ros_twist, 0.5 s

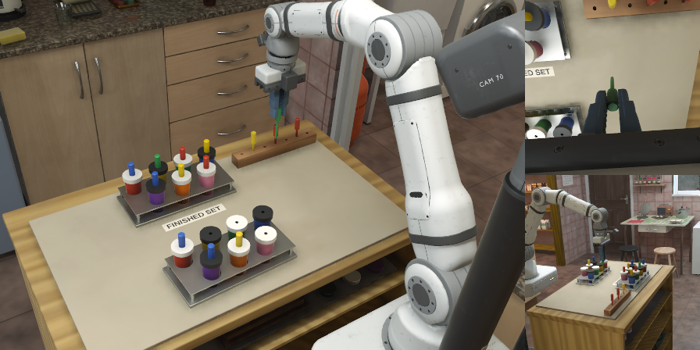R 638 -35 1127, 0 -1 -100, 2 -100 1, 13. Base. Camera -305 631 1815, 66 -44 -61, -53 -85 5

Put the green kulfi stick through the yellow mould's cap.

twist: {linear: {x: -0.125, y: 0.206, z: -0.026}, angular: {x: 0.01, y: 0.02, z: 0.02}}
gripper: {position: 0.000}
cmd_vel: {linear: {x: 0.000, y: 0.000}, angular: {z: 0.000}}
